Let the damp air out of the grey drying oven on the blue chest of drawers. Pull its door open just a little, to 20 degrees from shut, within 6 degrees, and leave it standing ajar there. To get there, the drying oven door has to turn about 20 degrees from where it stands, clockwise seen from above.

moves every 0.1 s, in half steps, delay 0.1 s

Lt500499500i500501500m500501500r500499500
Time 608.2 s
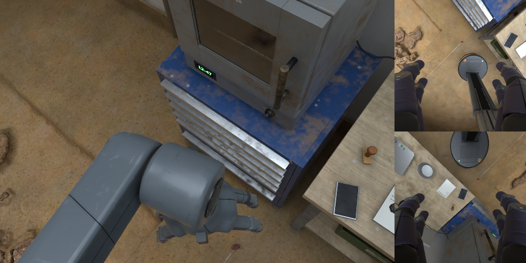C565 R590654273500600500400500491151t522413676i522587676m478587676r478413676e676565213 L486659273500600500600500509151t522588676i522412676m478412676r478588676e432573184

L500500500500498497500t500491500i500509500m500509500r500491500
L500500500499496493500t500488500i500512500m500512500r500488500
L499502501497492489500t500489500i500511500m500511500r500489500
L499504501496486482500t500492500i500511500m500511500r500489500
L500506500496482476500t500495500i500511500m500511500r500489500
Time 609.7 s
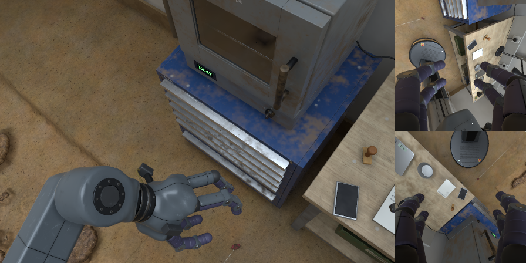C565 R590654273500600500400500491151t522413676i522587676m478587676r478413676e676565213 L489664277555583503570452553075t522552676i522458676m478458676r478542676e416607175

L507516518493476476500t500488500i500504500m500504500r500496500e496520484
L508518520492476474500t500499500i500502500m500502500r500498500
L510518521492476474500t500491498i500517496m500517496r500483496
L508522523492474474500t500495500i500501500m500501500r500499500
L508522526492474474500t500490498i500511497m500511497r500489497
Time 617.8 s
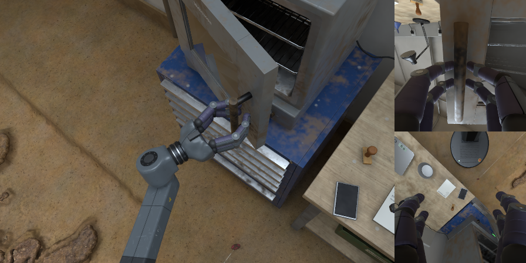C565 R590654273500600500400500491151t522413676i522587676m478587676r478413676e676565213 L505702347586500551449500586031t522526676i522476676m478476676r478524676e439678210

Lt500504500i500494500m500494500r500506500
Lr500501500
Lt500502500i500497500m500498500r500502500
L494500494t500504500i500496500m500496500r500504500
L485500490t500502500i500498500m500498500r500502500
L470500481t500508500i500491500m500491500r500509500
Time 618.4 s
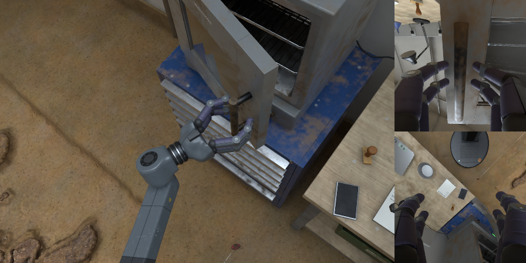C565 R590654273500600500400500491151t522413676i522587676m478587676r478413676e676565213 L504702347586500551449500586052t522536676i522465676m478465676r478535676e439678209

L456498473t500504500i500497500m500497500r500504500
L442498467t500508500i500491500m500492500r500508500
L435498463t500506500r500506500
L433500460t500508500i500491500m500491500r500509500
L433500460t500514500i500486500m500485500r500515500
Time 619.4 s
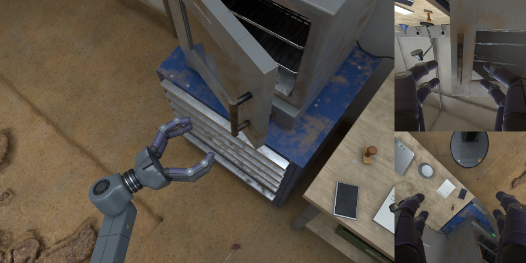C565 R590654273500600500400500491151t522413676i522587676m478587676r478413676e676565213 L474702329586500551449500586099t522559676i522442676m478441676r478559676e428670194

hold
hold
hold
hold
hold
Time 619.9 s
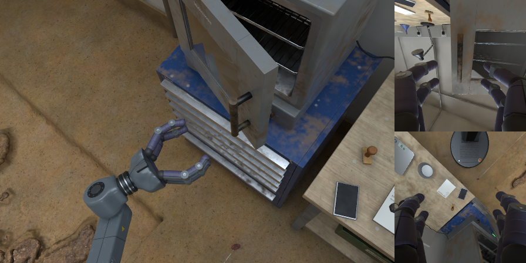C565 R590654273500600500400500491151t522413676i522587676m478587676r478413676e676565213 L472702328586500551449500586099t522560676i522441676m478441676r478559676e427670193

hold
hold
hold
hold
hold
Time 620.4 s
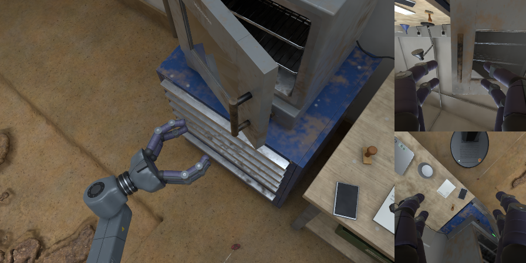C565 R590654273500600500400500491151t522413676i522587676m478587676r478413676e676565213 L472702328586500551449500586099t522560676i522441676m478441676r478559676e427670193

hold
hold
hold
hold
hold
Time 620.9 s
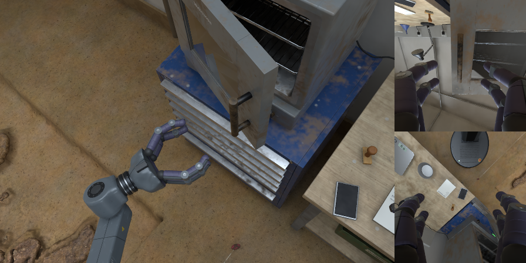C565 R590654273500600500400500491151t522413676i522587676m478587676r478413676e676565213 L472702328586500551449500586099t522560676i522441676m478441676r478559676e427670193

done
